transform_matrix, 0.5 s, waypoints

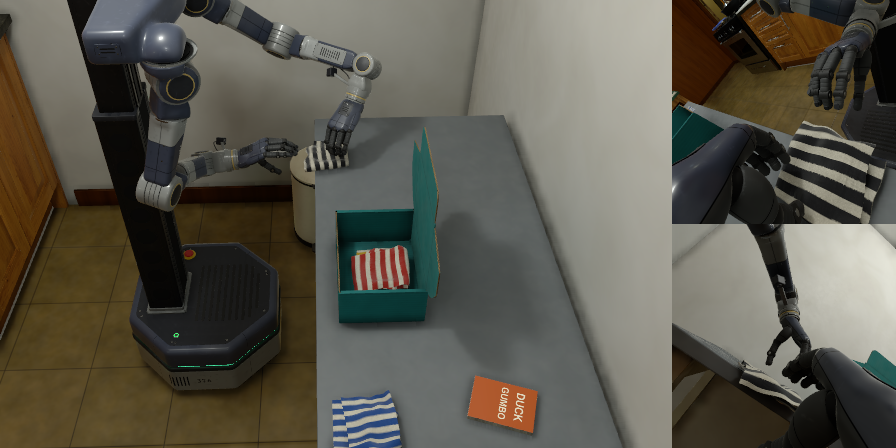R 307 27 799, 85 4 -53, 53 3 85, 83, tips 15 -2 125, 21 96 126, 4 95 126, -13 96 122, -28 97 106. L 463 17 852, -2 -3 -100, 60 80 -4, 44, tips 15 -17 124, 21 -76 125, 4 -76 125, -13 -77 122, -27 -79 109. Base. Camera 399 -1558 2044, 3 72 -69, 100 -4 0
right matrix: -0.051 0.531 0.846 0.307 0.999 0.027 0.043 0.027 0.000 0.847 -0.532 0.799; gripper: 0.083; thumb: 0.015 -0.002 0.125; index: 0.021 0.096 0.126; middle: 0.004 0.095 0.126; ring: -0.013 0.096 0.122; little: -0.028 0.097 0.106
left matrix: -0.803 0.595 -0.021 0.463 0.596 0.802 -0.032 0.017 -0.002 -0.039 -0.999 0.852; gripper: 0.044; thumb: 0.015 -0.017 0.124; index: 0.021 -0.076 0.125; middle: 0.004 -0.076 0.125; ring: -0.013 -0.077 0.122; little: -0.027 -0.079 0.109
base: 0.000 0.000 0.000

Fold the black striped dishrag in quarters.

right matrix: -0.051 0.531 0.846 0.304 0.999 0.028 0.043 0.027 0.000 0.847 -0.532 0.798; gripper: 0.082; thumb: 0.015 0.000 0.125; middle: 0.004 0.094 0.126; ring: -0.013 0.095 0.122; little: -0.027 0.096 0.107
left matrix: -0.552 0.833 -0.034 0.457 0.834 0.551 -0.025 0.006 -0.002 -0.042 -0.999 0.850; index: 0.021 -0.078 0.125; middle: 0.004 -0.077 0.125; ring: -0.013 -0.076 0.122; little: -0.027 -0.078 0.109
